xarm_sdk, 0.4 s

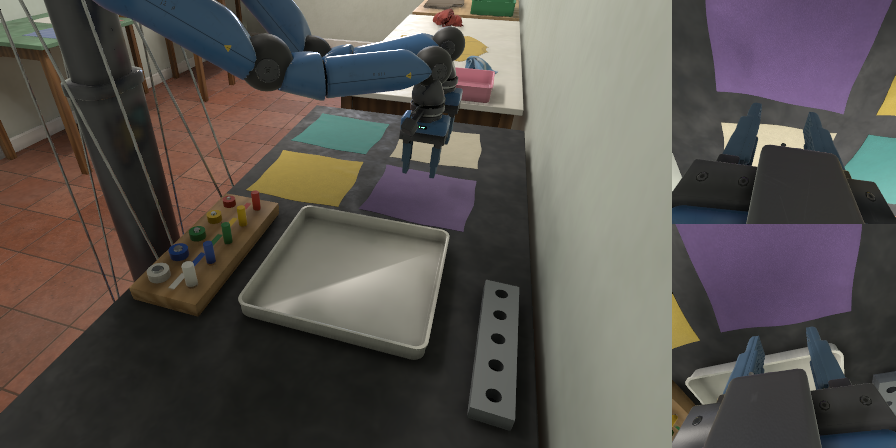R 615 83 125, 0 1 -100, 100 -5 0, 50. L 624 267 126, 0 0 -100, -100 5 0, 50. Base. Camera 710 -811 594, -25 78 -58, 95 31 0
right.set_servo_cartesian([614.9, 83.4, 125.3, 180.0, -0.4, 87.0])
right.set_gripper_position(451)
left.set_servo_cartesian([623.6, 267.4, 125.8, -179.9, 0.0, -93.1])
left.set_gripper_position(452)
base.move(0.0, 0.0, 0.0)

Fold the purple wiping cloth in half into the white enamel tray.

right.set_servo_cartesian([614.9, 87.6, 124.9, 179.9, -0.2, 87.1])
left.set_servo_cartesian([623.5, 271.6, 124.5, -179.9, -0.2, -93.0])
base.move(0.0, 0.8, 0.1)
